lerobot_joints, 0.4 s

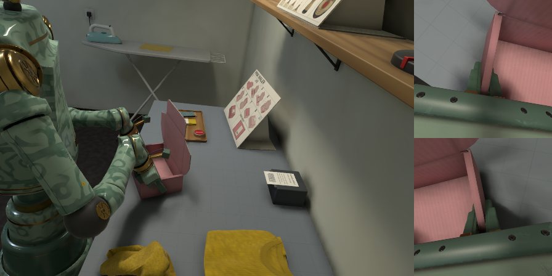R joints 28 30 -65 113 36 -98 95, 407 -111 30, 50 2 -86, 5 -100 0, 9. L joints 3 11 -36 112 16 -95 69, 401 114 23, 53 3 -85, 5 -100 0, 9. Torso joints 387. Base. Camera 201 -875 695, 37 79 -49, 93 -36 11
{"right_j1.pos": 28.3, "right_j2.pos": 30.0, "right_j3.pos": -65.0, "right_j4.pos": 112.6, "right_j5.pos": 36.2, "right_j6.pos": -97.5, "right_j7.pos": 95.0, "right_grip.pos": 8, "left_j1.pos": 3.0, "left_j2.pos": 10.7, "left_j3.pos": -35.8, "left_j4.pos": 112.0, "left_j5.pos": 15.5, "left_j6.pos": -95.2, "left_j7.pos": 69.3, "left_grip.pos": 8, "t1.pos": 387.1, "forward.pos": 0.0, "left.pos": 0.0, "turn_left.pos": 0.0}

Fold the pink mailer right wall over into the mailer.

{"right_j1.pos": 28.2, "right_j2.pos": 30.0, "right_j3.pos": -65.4, "right_j4.pos": 112.2, "right_j5.pos": 35.2, "right_j6.pos": -96.5, "right_j7.pos": 94.9, "right_grip.pos": 7, "left_j1.pos": 3.2, "left_j2.pos": 10.9, "left_j3.pos": -35.9, "left_j4.pos": 111.3, "left_j5.pos": 15.8, "left_j6.pos": -94.6, "left_j7.pos": 69.1, "left_grip.pos": 0, "t1.pos": 386.8, "forward.pos": 0.0, "left.pos": 0.0, "turn_left.pos": 0.0}
